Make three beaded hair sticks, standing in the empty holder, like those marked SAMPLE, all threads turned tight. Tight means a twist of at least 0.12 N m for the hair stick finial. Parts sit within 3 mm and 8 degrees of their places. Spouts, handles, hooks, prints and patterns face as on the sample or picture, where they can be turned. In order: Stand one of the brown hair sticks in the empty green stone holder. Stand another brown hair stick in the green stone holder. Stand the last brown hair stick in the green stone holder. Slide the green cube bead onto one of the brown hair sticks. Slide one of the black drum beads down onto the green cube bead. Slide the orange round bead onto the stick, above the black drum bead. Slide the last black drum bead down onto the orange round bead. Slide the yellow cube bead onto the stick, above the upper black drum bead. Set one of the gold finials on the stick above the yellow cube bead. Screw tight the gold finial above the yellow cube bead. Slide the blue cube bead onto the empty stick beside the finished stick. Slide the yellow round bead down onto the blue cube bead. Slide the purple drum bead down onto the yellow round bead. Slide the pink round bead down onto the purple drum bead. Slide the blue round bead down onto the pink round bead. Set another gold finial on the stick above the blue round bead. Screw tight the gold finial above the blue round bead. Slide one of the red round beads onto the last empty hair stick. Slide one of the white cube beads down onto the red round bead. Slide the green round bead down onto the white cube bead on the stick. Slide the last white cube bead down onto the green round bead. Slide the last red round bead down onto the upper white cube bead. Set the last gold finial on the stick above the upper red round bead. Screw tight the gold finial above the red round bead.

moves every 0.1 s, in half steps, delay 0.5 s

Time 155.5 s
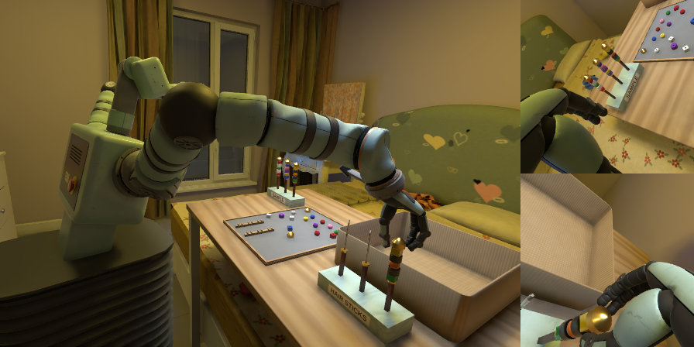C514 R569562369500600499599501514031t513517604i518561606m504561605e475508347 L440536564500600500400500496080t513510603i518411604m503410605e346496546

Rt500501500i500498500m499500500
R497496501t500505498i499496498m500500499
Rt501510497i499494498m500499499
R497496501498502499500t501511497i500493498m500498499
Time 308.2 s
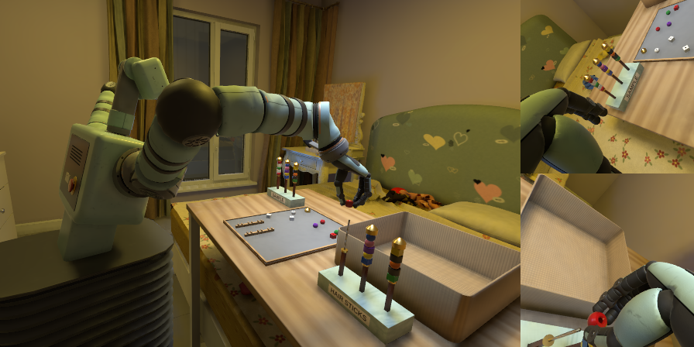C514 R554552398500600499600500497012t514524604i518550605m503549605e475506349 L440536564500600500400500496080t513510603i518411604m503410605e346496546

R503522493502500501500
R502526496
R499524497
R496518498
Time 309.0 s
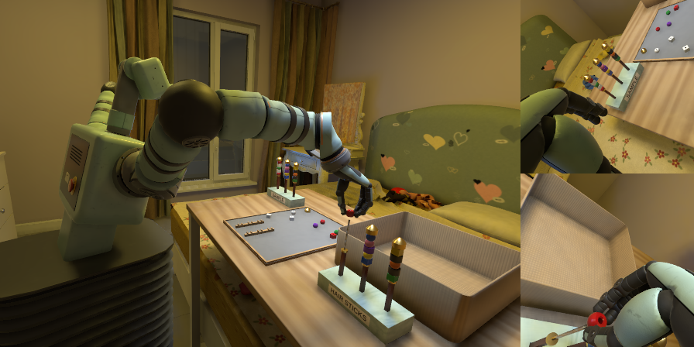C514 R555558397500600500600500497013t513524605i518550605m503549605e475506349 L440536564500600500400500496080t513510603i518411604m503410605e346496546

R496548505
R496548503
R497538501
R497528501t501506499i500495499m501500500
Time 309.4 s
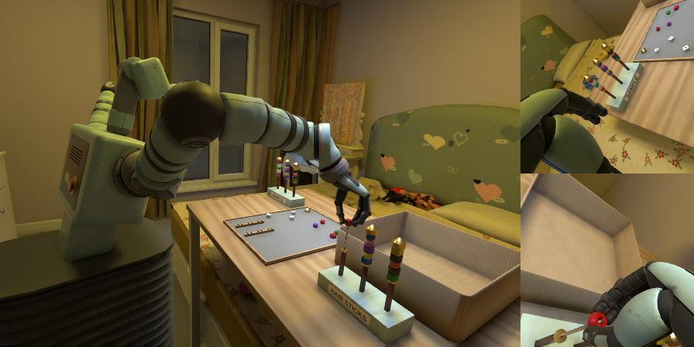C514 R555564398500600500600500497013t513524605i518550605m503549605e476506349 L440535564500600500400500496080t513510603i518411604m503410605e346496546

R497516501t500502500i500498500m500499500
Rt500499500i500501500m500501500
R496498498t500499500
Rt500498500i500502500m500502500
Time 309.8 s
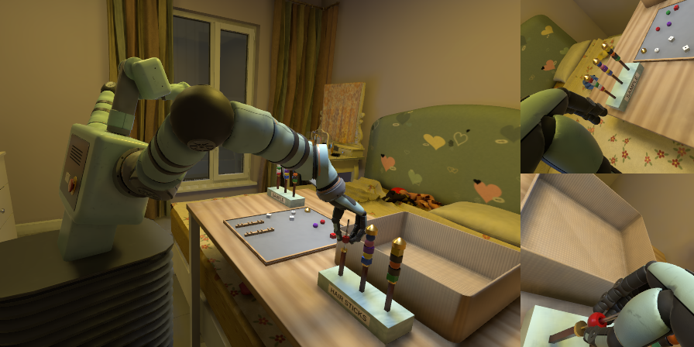C514 R555575398500600500600500497013t513524604i518550605m503549605e479507350 L440536564500600500400500496080t513510603i518411604m503410605e346496546

R498498499t500498500i500503500m500503500
Rt500495500i500507500m500508500
Rt500495500i500509500m500510500
Rt500497500
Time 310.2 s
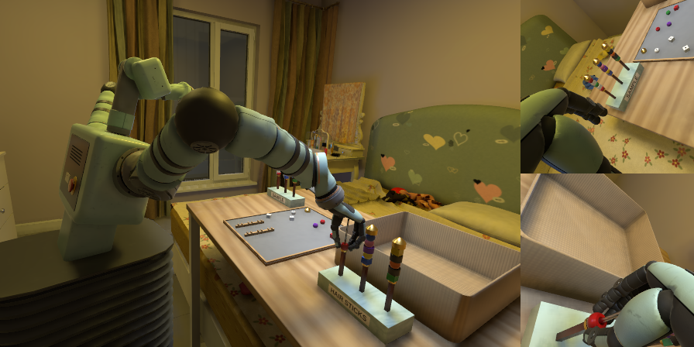C514 R555579399500600500600500497015t512523605i518551606m503550605e480508351 L440535564500600500400500496080t513510603i518411604m503410605e346496546

hold
hold
R498482499
R498464499
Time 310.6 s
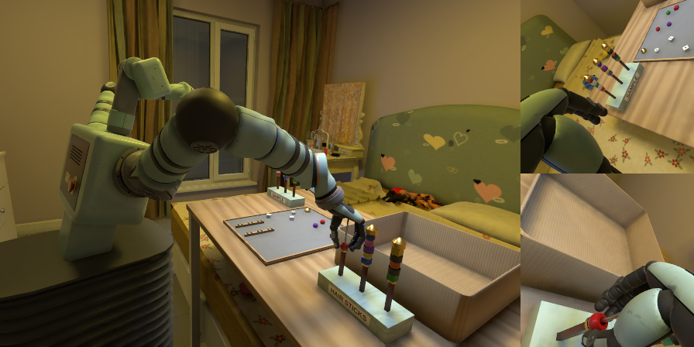C514 R555579399500600500600500497024t512519605i518556606m503555605e480508351 L440536564500600500400500496080t513510603i518411604m503410605e346496546

R498438499e488498492
R497416501t501502500i500498500m500498500e485498490
R496418500
R497432505
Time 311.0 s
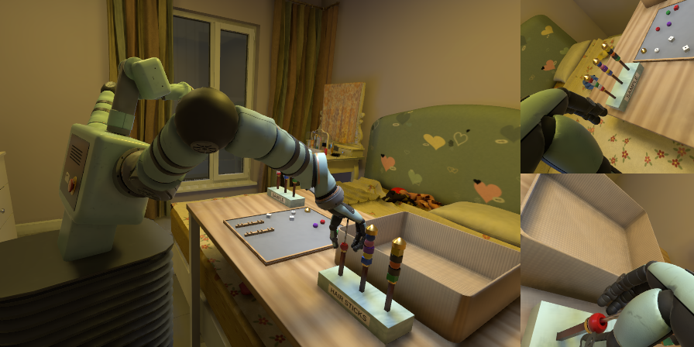C514 R554579399500600500600500497031t512517605i518561606m503561605e480508351 L440536564500600500400500496080t513510603i518411604m503410605e346496546

R503456526
R510480549
R513502579500498500500
R514516602499496497500
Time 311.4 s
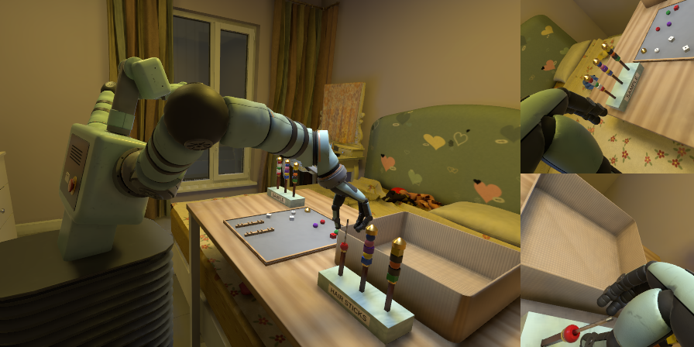C514 R554565398500600500600500497030t512518605i518560606m503561605e477507349 L440535564500600500400500496080t513510603i518411604m503410605e346496546

R509526613499496497500
R502530616501496498500
R496534615503496499500
R491536613501496498500e571564584
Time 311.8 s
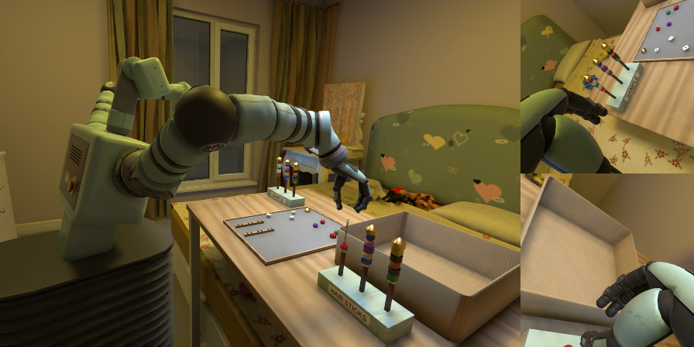C514 R556557407500600500600500497028t513519605i518559606m503559605e480508351 L440535564500600500400500496080t513510603i518411604m503410605e346496546

R484538612500496500500e559556590
R480538612500496500500
R475542610501496498500
R471544608
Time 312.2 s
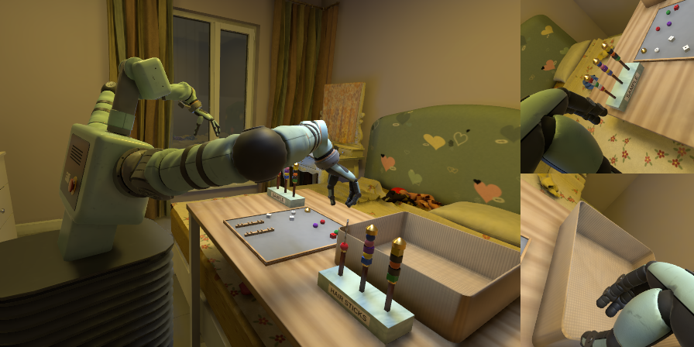C514 R558564432500600500600500500028t513519605i518559606m503559605e500521362 L440536564500600500400500496080t513510603i518411604m503410605e346496546

R464546605
R458546602
R453546599
R448548595
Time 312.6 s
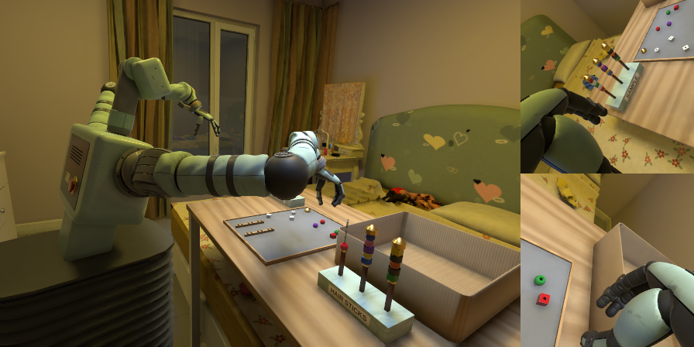C514 R556573457500600499600500503028t513519605i518559606m503559605e513534381 L440536564500600500400500496080t513510603i518411604m503410605e346496546

R448546582
R450540567
R463530545
R476520522
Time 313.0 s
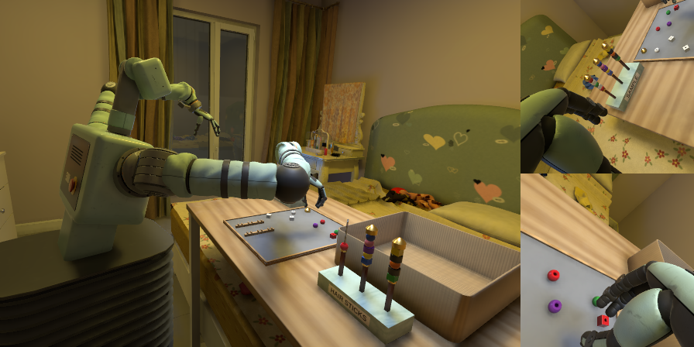C514 R548584481500600499600500504028t513519605i518559606m503559605e518544402 L440536564500600500400500496080t513510603i518411604m503410605e346496546

R488510507
hold
hold
hold
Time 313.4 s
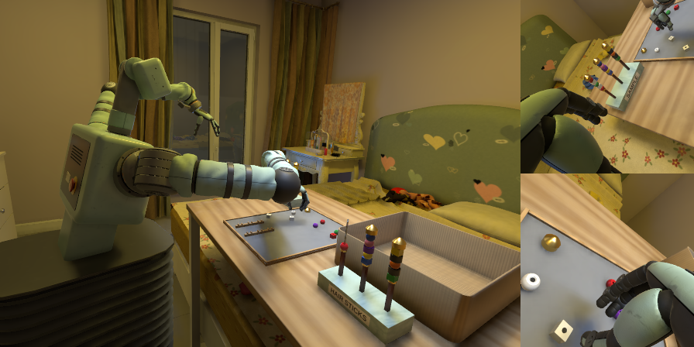C514 R537594498500600499600500504028t513519605i518559606m503559605e517551421 L440536565500600500400500496080t513510603i518411604m503410605e346496546

hold
hold
R500496496
hold
hold
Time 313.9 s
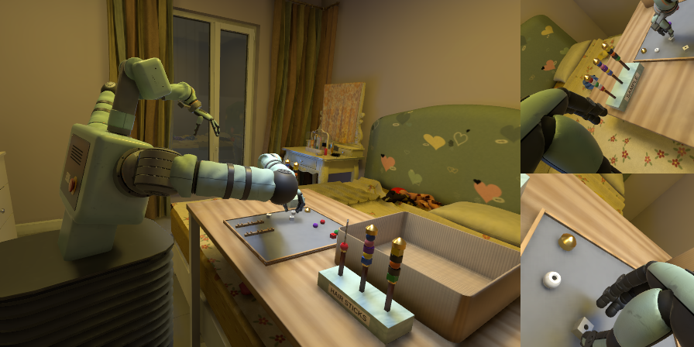C514 R535597500500600500600500504028t513519605i518559606m503559605e516553424 L440536565500600500400500496080t513510603i518411604m503410605e346496546

R499496497
hold
R499498497
R499504497
R501514498500498500500
R501524498
R499530497t500503500i500496500m500497500
R499524497t500505500i500494500m500495500
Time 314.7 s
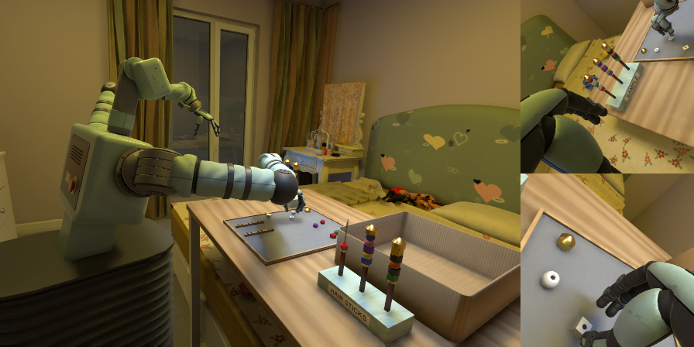C514 R536597500500600500600500504028t513519605i518559606m503559605e516553424 L440536565500600500400500496080t513510603i518411604m503410605e346496546

R499514497t500505500i500493500m500495500
Rt500505500i500493500m500495500
Rt500505500i500493500m500495500
Rt500505500i500493500m500495500
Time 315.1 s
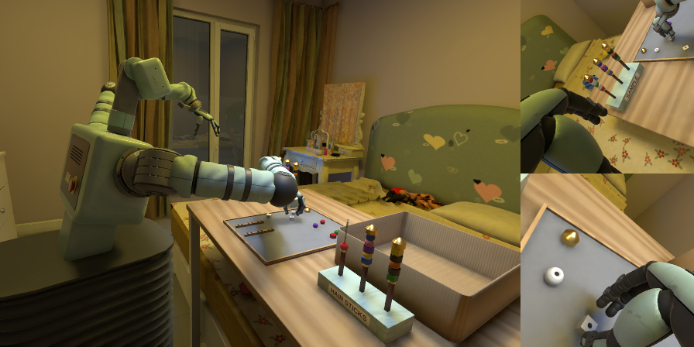C514 R536600500500600500600500505028t513519605i518559606m503559605e515555423 L440536565500600500400500496080t513510603i518411604m503410605e346496546

Rt500500499i500498499m500495500
R498496499t500505498i499495498m500499499
R498484499t501510497i499493497
R499468497t501514496i499492497m500498498
